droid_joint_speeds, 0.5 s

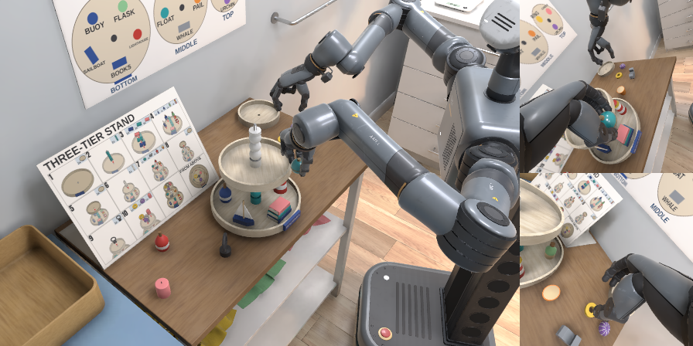R joints 81 76 -70 131 63 -76 78, 550 -128 175, 0 0 -100, 100 0 0, 49, tips 17 14 124, 26 79 125, 6 80 124, -13 40 67. L joints 92 98 -73 129 122 -55 -13, 480 167 217, 0 -1 -100, -47 88 -1, 30, tips 17 -23 124, 26 -69 124, 6 -69 125, -14 -43 56. Torso joints 543. Base. Camera 393 1018 970, 16 -72 -68, -98 -21 0

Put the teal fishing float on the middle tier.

[0.00, 0.00, 0.00, 0.00, 0.00, 0.00, 0.00, 0.49, 0.000, 0.000, 0.000, 0.000, 0.000, 0.000, 0.000, 0.000, 0.000, 0.000, 0.000, 0.000, 0.11, -0.39, -0.12, -0.65, -0.32, -0.11, 0.38, 0.84, 0.000, 0.000, 0.000, 0.000, 0.000, 0.000, 0.000, 0.000, 0.000, 0.000, 0.000, 0.000, -0.001, 0.000, 0.000, 0.000]
